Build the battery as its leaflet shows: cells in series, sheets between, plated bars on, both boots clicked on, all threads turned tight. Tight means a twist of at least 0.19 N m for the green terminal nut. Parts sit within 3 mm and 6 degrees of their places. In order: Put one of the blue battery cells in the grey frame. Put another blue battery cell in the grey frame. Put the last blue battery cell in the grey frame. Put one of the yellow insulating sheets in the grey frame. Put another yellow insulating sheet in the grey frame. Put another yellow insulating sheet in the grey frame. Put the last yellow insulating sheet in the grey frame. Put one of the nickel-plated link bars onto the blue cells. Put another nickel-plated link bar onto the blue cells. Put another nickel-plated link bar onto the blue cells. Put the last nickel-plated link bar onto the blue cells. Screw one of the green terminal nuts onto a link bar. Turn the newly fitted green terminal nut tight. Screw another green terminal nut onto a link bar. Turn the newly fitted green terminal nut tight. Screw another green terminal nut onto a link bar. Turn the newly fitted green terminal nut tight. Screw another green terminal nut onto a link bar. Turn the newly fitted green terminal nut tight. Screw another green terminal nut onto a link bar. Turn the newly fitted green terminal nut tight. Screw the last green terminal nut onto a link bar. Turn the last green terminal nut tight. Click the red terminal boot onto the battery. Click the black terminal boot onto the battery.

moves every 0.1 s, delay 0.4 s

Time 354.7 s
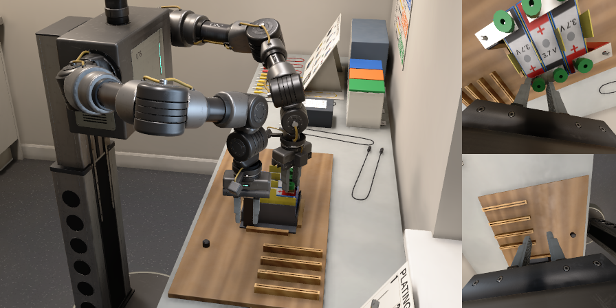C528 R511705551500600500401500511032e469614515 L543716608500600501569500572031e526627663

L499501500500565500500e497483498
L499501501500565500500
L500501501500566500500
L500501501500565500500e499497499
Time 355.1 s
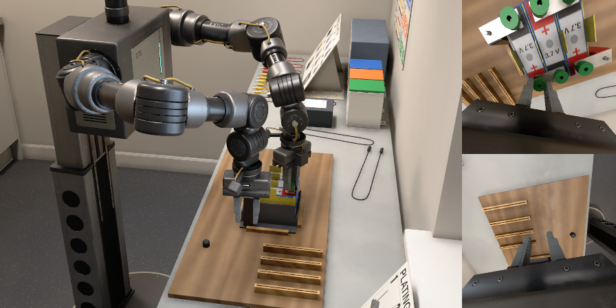C528 R511705551500600500401500511032e469614515 L543716608500600500577500564022e526626663

L500501501500564500500e501502501
L500501501500564500500e501502501
L500501501500565500500e500500500
L501501501501565500500e500500500
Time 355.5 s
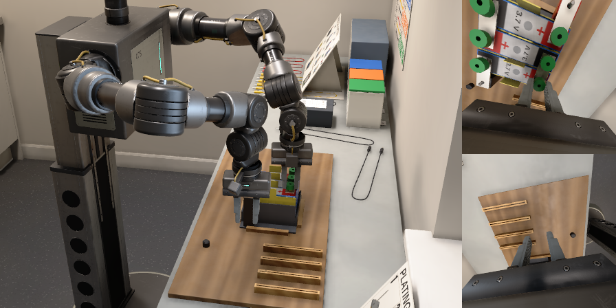C528 R511705551500600500401500511032e469614515 L543716608500600500599500483022e524619662

L501501501501565500500e500500500
L501501501500565500500e499501498
L501501501500565500500e500500500
L501501500500565500500e499502498
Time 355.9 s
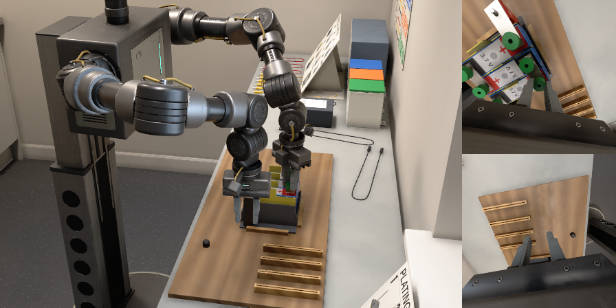C528 R511705551500600500401500511032e469614515 L542716608500600500552500414022e524619662

L501501500500565500500e500504499
L501501500500564500500e499502498
L501501500500565500500e499501498
L501501499500565500500e498500497
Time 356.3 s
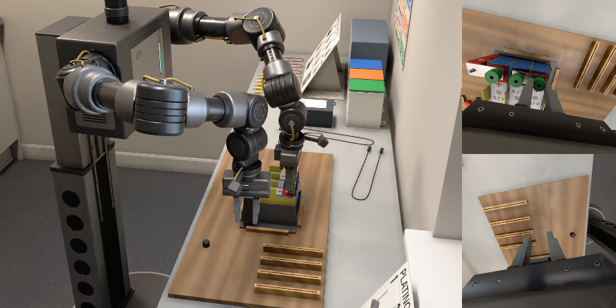C528 R511705551500600500401500511032e469614515 L542716609500600500469500405022e525619662

L501501499500564500500e499502498
L501501499500565500500e500501500
L501501499500565500500e499502498
L500501499500565500500e499499499
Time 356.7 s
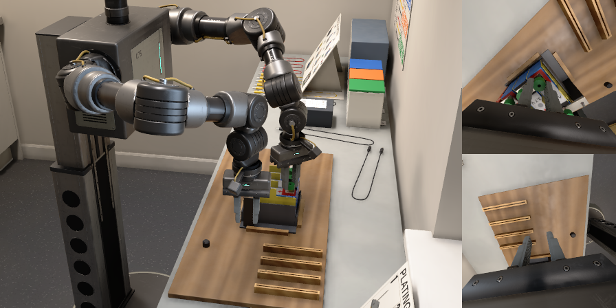C528 R511705552500600500401500511032e469614515 L542716609500600500407500463022e525619662

L500501499500565500500
L500501499500564500500
L500501499500559500500
L500501499500551500500
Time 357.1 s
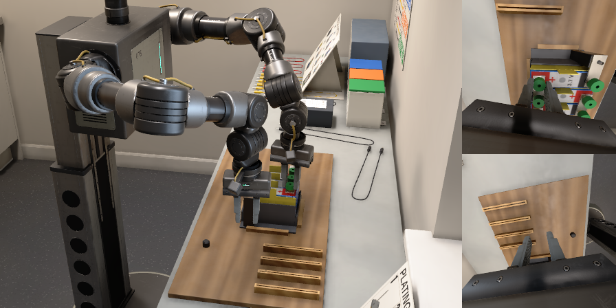C528 R511705552500600500401500511032e469614515 L543716609500600500411500546022e524619662

L499501500500531500500
L499501500500514500500
hold
hold
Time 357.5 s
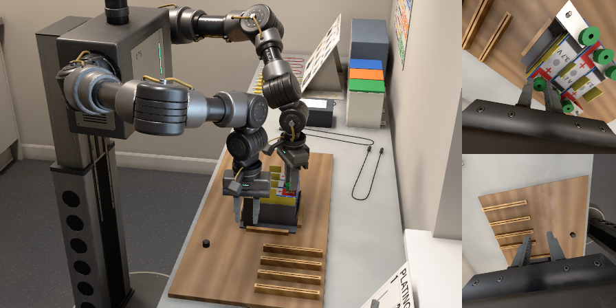C528 R511705551500600500401500511032e469614515 L543716609500600500476500597022e523616660

L499502500500481500510
L498503500500462500509
L499503500500447500500
L500500500500440500500
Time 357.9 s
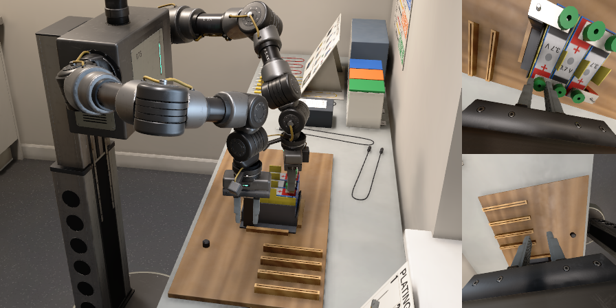C528 R512705551500600500401500511032e469614515 L543716608500600500504500600022e521613659

L500500501500436500500
L500500501500436500500
L500500501500436500500
L500500501500435500500
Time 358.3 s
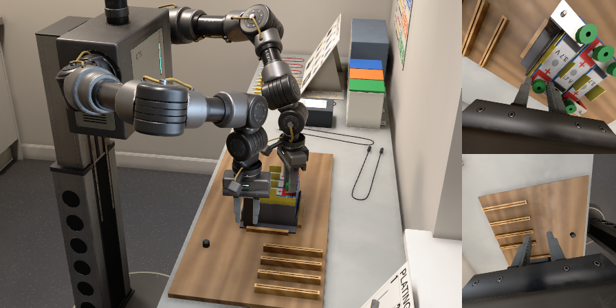C528 R511705551500600500401500511032e469614515 L542717608500600500465500594031e523617660

L500500500500436500500
L499500500500436500500e503510503
L499500500500436500500e501504501
L499499500501435500500e501500499
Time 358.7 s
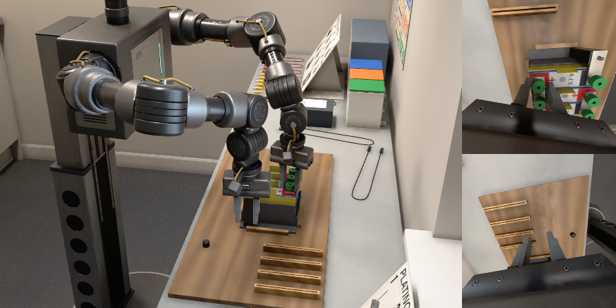C528 R511705551500600500401500511032e469614515 L542717609499600500406500534031e525623663

L499500500501435500500e499502498
L500500500501435500500e499501498
L500499499500435500500e500500500
L500500500500435500500e500499500
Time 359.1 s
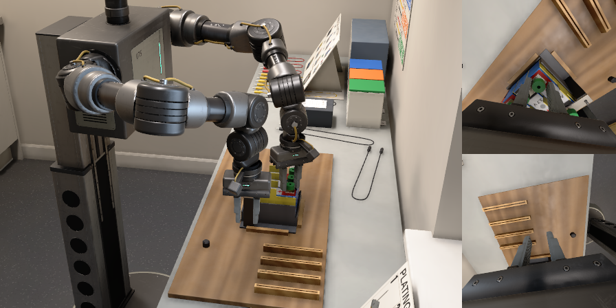C528 R512705551500600500401500511032e469614515 L542717609500600499412499452031e527627664

L499501500500435500500e500501500
L500500500500435500500e500500500
L500500500500436500500e500498500
L501499500500436500500
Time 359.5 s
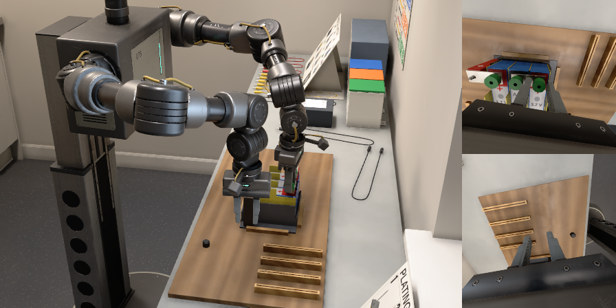C528 R512705551500600500401500511032e469614515 L542717608500600500480500402031e526627664

L500500500500435500500e500501500
L500500500500436500500e499500499
L500500500500436500500e499498499
L500500500500435500500e499500499
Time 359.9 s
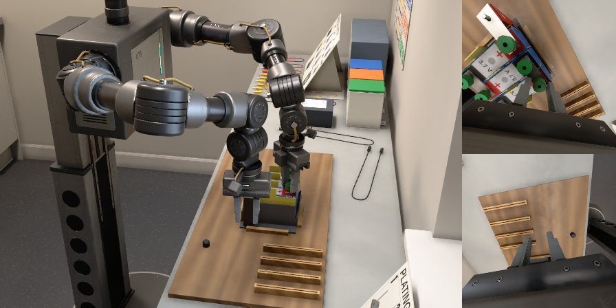C528 R511705551500600500401500511032e469614515 L542717608500600500561500421031e526627664

L500500501500435501500e501500501
L501499501500436501500e501499501
L501500501500442500500e500500500
L500500500500453500481
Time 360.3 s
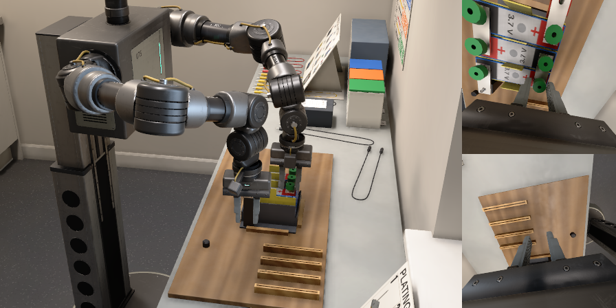C528 R512705551500600500401500511032e469614515 L542717608500600500600500494031e526627664

L499500500500486500500
L499501500500522500500
L499500499500549500500
L499500499500561500500e497484497
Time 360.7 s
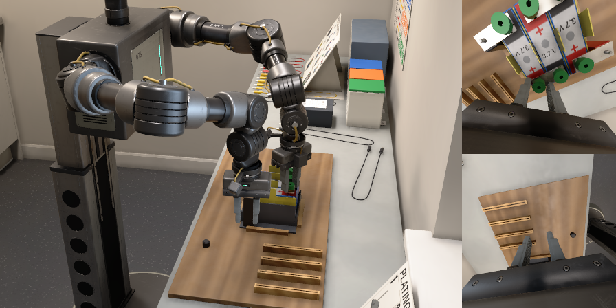C528 R512705551500600500401500511032e469614515 L543717608500600500571500570031e526628664

L499500499500565500500
L499500499500565500500
L499500499500565500500
L499500500500564500500e499496499
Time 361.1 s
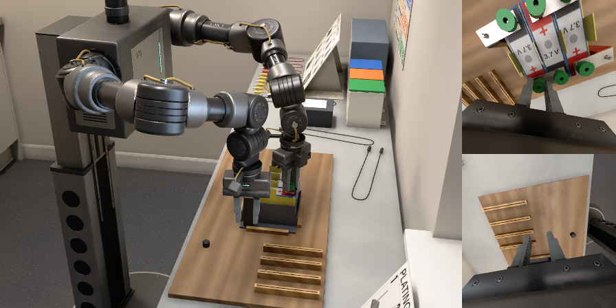C528 R512705552500600500401500511032e469614515 L543717608500600500579500562023e526627663

L499500500500565500500
L499500500500565500500e501501501
L498500500500566500500e500500500
L498500500500564500500e501502501
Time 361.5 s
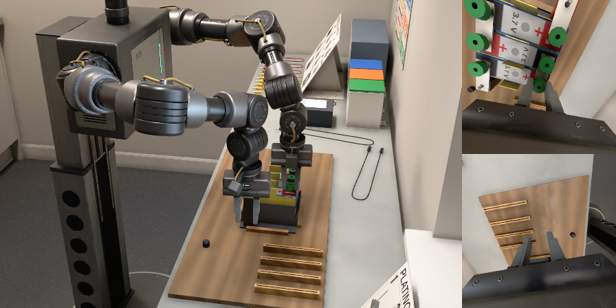C528 R512705552500600500401500511032e469614515 L543717608500600500598500480023e525621662

L498500500500565500500e500500500
L498500500500565500500e500500500
L498500500500565500500e500500500
L498500501500565500500e500500500
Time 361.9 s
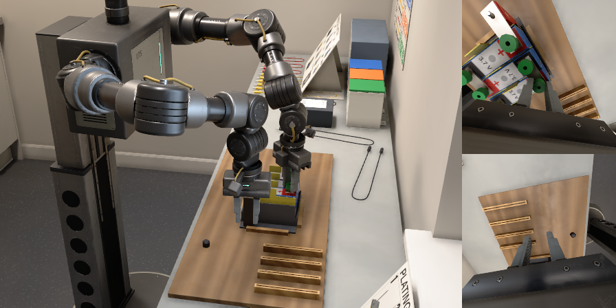C528 R512705551500600500401500511032e469614515 L543717608500600500549500413023e525620662

L499500501500565500500e501501501
L499500501500565500500e501501501
L499500501500565500500e501502501
L499500501500564500500e500500500
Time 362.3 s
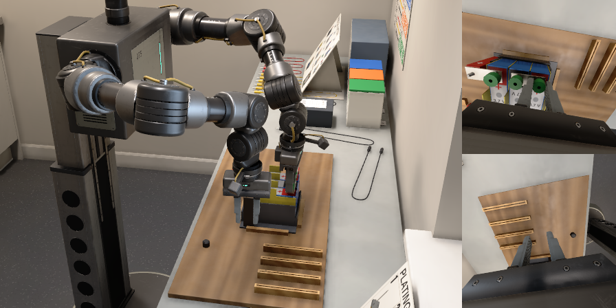C528 R512705551500600500401500511032e469614515 L543717608500600500465500406023e524620662

L499500501500564500500e500500500
L499500501500565500500e500499500
L500500501500565500500e500500500
L500500501500565500500e500500500
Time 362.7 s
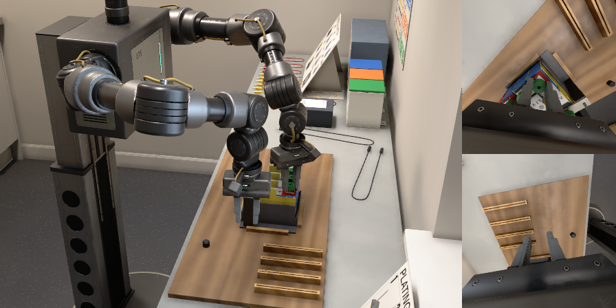C528 R512705551500600500401500511032e469614515 L543717608500600500406500467023e525620662

L500500500500565500500
L500500500500565500500
L500500500500559500500
L500500500500550500500
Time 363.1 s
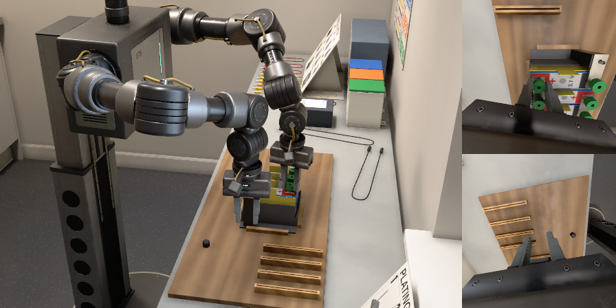C528 R512705551500600500401500511032e469614515 L543717608500600500413500549023e524620662

L500500500500532500500
L500500500500514500500
hold
hold
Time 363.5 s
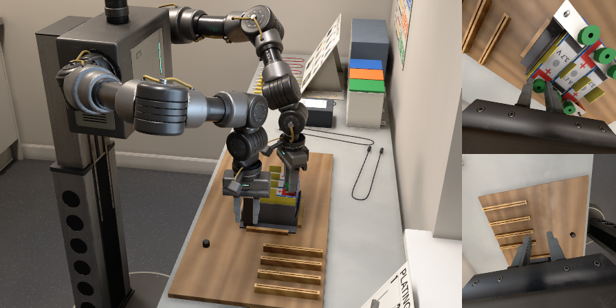C528 R511705551500600500401500511032e469614515 L543717608500600500479500598023e523616660

L500499500500482500510
L501499500500464500508
L501499500500448500500
L500500501500442500500
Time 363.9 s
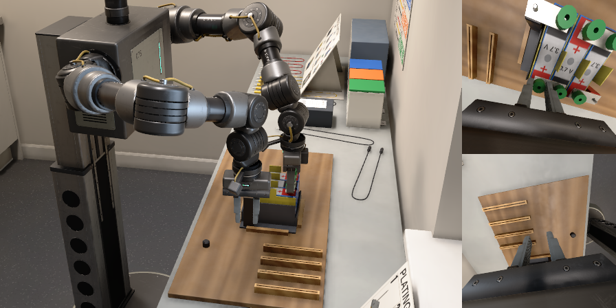C528 R511705551500600500401500511032e469614515 L543717608500600500507500600023e522614659

L500500501500439500500
L499500501500438500500
L500500501500438500500
L499500501500438500500
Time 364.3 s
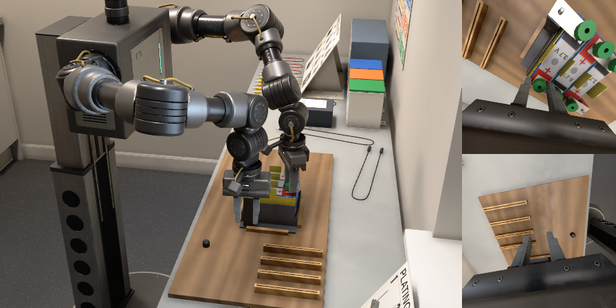C528 R511705551500600500401500511032e469614515 L543717608500600500469500595031e523617661

L499500500500437500500
L499500500500438500500
L500500500500437500500e501507501
L500500500500437500500e500501500
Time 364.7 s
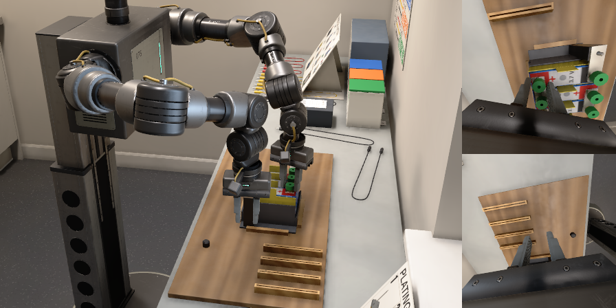C528 R511705551500600500401500511032e469614515 L543717609500600500409500542031e525623663

L500500500500438500500e499497499
L499500500500439500500e501499500
L499500500500439500500e500501500
L499500500500438500500e500502500
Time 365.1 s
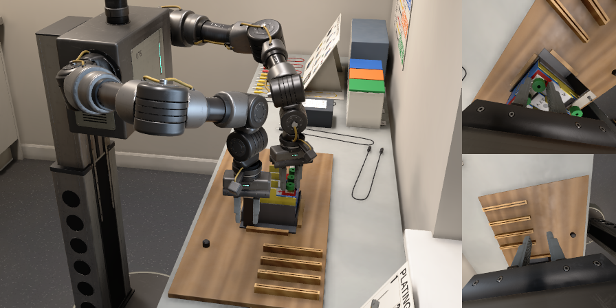C528 R512705551500600500401500511032e469614515 L543717609500600500408500461031e527628664

L500500500500437500500e499499499
L501499500500437500500e500497499
L500500500500438500500
L500500500500438500500e501502500
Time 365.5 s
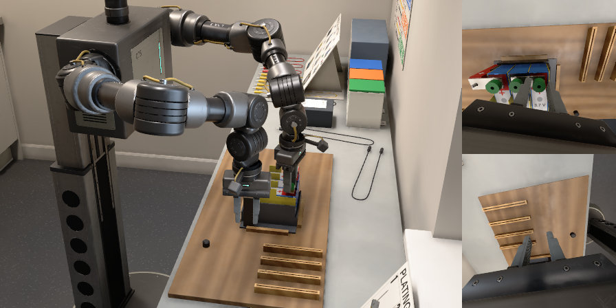C528 R511705551500600500401500511032e469614515 L542717608500600500467500406031e527627664

L500501500500438500500e500499499
L501499500500439500500e500496499
L500499500500437500500e500498499
L500500500500439500500e500500499
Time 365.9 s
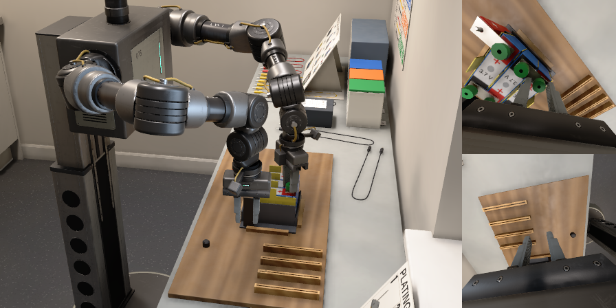C528 R511705551500600500401500511032e469614515 L542717608500600500548500412031e526627664

L500500500500443500500
L500500500500454500481e501499500
L500500500500486500500
L500499500500520500500
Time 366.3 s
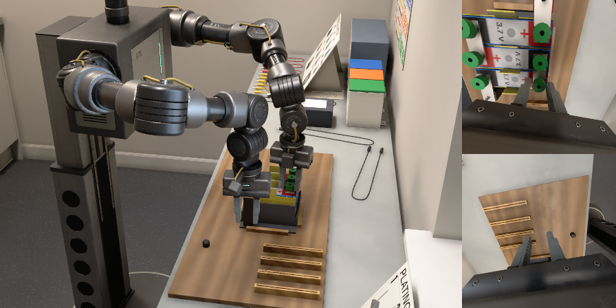C528 R512705551500600500401500511032e469614515 L543717608501600500597500475031e526627664

L499499500500546500500e498488498
L499499500500556500500
L499499500500559500500e496481497
L499499500500560500500e496488496
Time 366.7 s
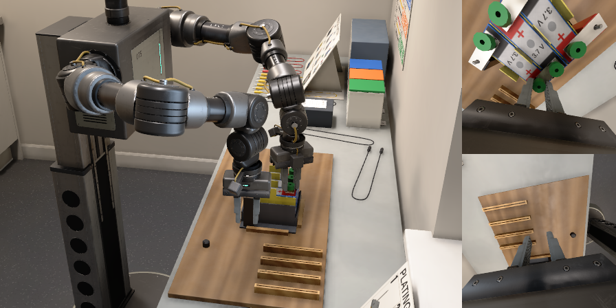C528 R512705551500600500401500511032e469614515 L543717608500600500595500532024e526627663

L500499500500560500500
L500499501500559500500e500499500
L500499501500559500500e500500500
L500499501500560500500e501502501
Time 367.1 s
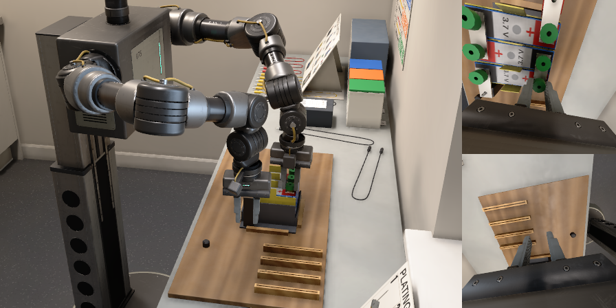C528 R512705551500600500401500511032e469614515 L543717608500600500594500466023e525622662

L500499501500561500500e500501500
L500499501500560500500e500500500
L500499501500559500500e499498499
L500499500500559500500e500499500
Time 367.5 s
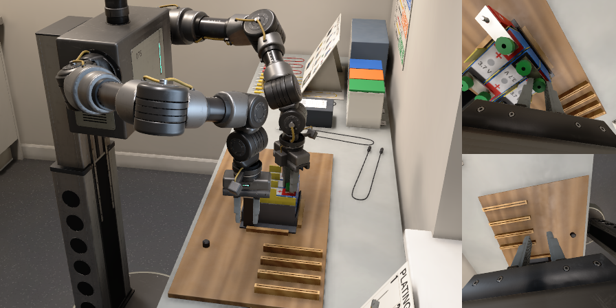C528 R512705551500600500401500511032e469614515 L542717608500600500542500409023e525620662

L500499500500561499500e500500500
L500499500500559499500e499498499
L500499500500553499500e500500500
L500499500500545499500
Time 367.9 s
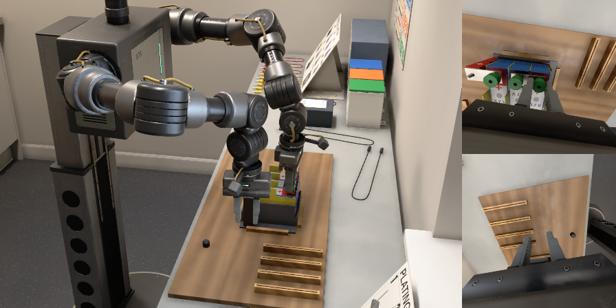C528 R512705551500600500401500511032e469614515 L542717609500600500464500407023e525620662

L500499500500537499500e500500500
L500499500500531499500
L500499500500526500500
L500499501500523500500e500499500
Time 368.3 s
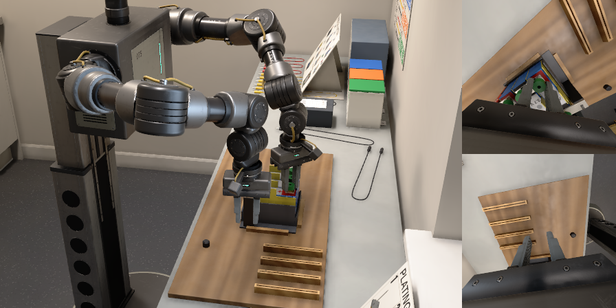C528 R512705551500600500401500511032e469614515 L543717609500600500410500457023e525620662

L500499501500520500500e501502501
L500500501500517500500
L500500500500515500500
L500500500500513500500
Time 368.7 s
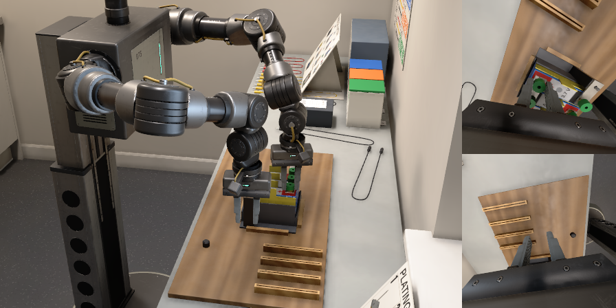C528 R512705551500600500401500511032e469614515 L543717608500600500400500498024e524620662

L500500500500508500500
hold
hold
hold
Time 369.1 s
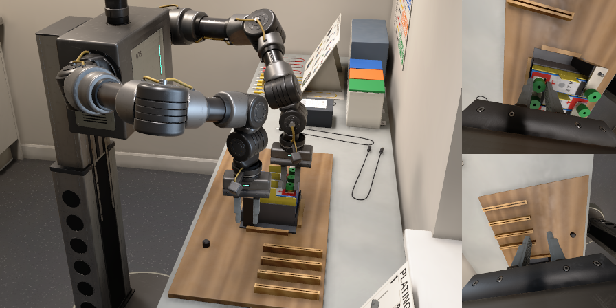C528 R511705551500600500401500511032e469614515 L543717609500600500402500521023e525620662

hold
hold
L500500501
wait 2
L500500501500507500500e502504502
L500500501500515500500
L500500501500520500500
L500500501500522500500e499498499
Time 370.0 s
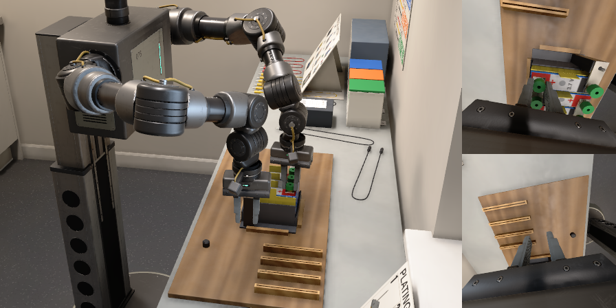C528 R511705551500600500401500511032e469614515 L543717609500600500404500528022e524619662

L500500500500522500500e501502501
L500500500501522500500
L499500500500523500500
L499500501500522500500
